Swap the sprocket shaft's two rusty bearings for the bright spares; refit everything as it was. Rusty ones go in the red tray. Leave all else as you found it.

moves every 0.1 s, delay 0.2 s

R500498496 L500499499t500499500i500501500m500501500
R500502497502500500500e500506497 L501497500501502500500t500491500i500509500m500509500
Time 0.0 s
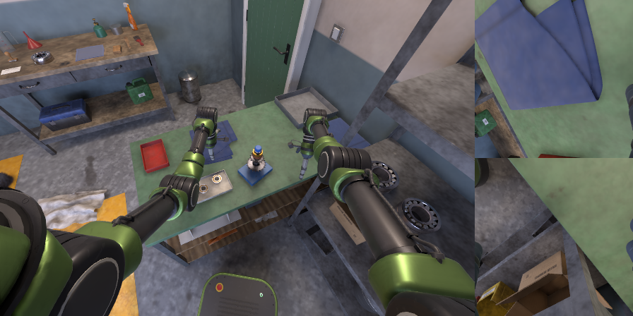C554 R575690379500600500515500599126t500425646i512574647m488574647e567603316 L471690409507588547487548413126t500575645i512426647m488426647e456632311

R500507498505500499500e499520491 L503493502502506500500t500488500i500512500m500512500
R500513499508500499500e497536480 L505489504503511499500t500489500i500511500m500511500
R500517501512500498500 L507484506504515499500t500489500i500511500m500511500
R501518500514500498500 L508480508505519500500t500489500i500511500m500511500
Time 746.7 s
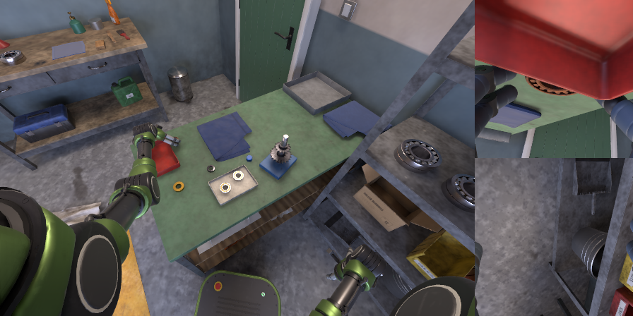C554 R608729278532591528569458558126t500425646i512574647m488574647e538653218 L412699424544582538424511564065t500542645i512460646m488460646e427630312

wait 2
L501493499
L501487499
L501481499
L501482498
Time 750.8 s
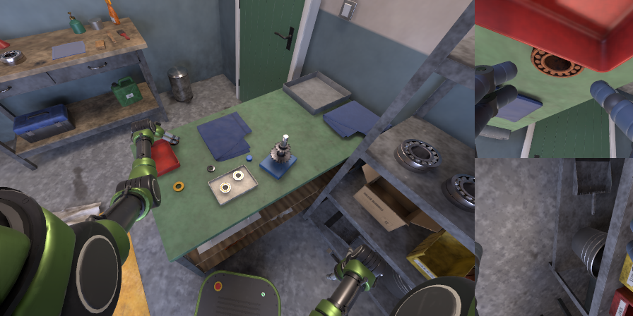C554 R608729278532591528569458558126t500425646i512574647m488574647e538653218 L412693425543582538424511564065t500542645i512460646m488460646e427631311

L501513499
L501517499
L501515499
L501510499
hold
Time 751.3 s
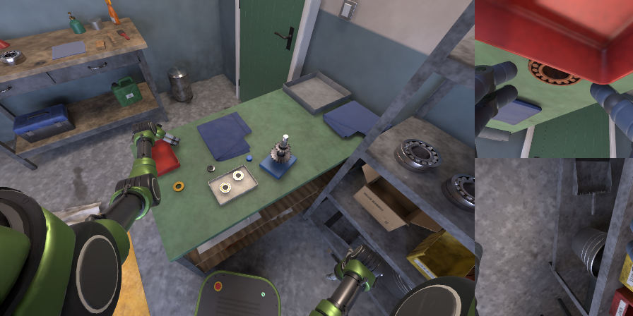C554 R608729278532591528569458558126t500425646i512574647m488574647e538653218 L412697425543582538424511564065t500542645i512460646m488460646e427630312

hold
hold
hold
L500492499
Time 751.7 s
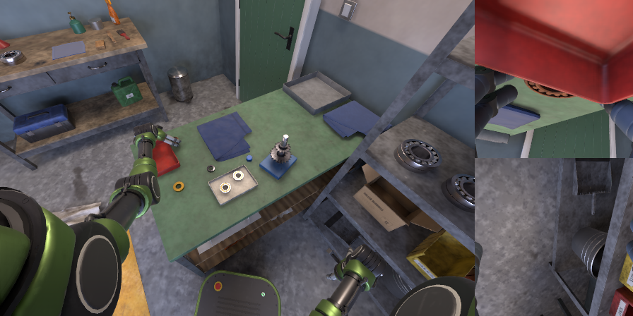C554 R608729278532591528569458558126t500425646i512574647m488574647e538653218 L412699425543582538424511564065t500542645i512460646m488460646e427629312

L500486499
L500481499
L500482498
L501487498
hold
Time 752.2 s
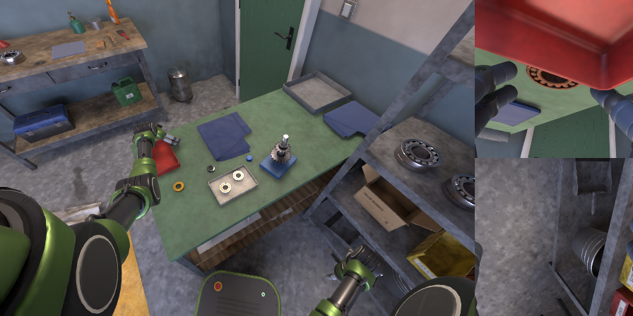C554 R608729278532591528569458558126t500425646i512574647m488574647e538653218 L412694425543582538424510564065t500542645i512460646m488460646e427631311

hold
hold
hold
L500506499
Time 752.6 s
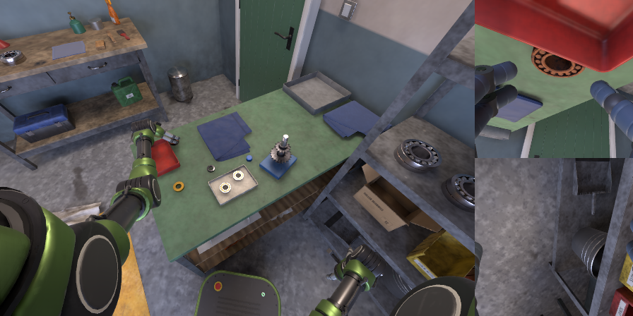C554 R608729278532591528569458558126t500425646i512574647m488574647e538653218 L412693425543582538424511564065t500542645i512460646m488460646e428631311

L500513499
L500517499
L501515499
L501510498
hold
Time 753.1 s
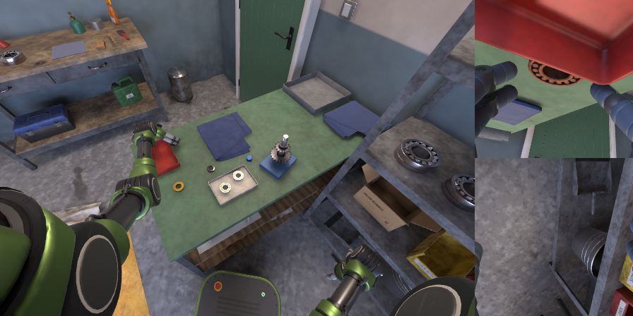C554 R608729278532591528569458558126t500425646i512574647m488574647e538653218 L412697425543582538424511564065t500542645i512460646m488460646e427630312

hold
hold
hold
Lt500499500
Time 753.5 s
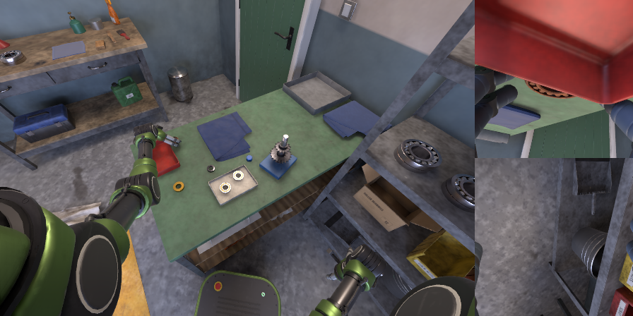C554 R608729278532591528569458558126t500425646i512574647m488574647e538653218 L412699425543582538424510564065t500542645i512460646m488460646e427630312

L500495499
L500489499
L500483499
L501481499
L501484499
hold
